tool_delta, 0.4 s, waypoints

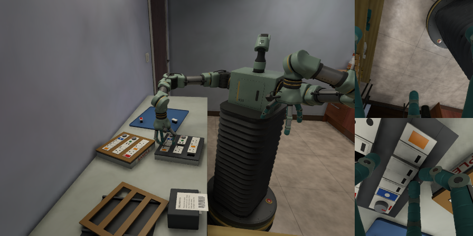R -87 586 932, 2 100 -2, -97 2 26, 42, tips 0 -59 147, 14 8 145, -10 6 145. L 428 363 716, 0 100 0, -70 0 72, 142, tips 0 82 147, 71 -41 147, -71 -41 147. Base. Camera 658, -1 43 90, 100 1 0

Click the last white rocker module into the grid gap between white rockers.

R501488497497499499498t500500500i498499501m499501501 L500500500 B500500500
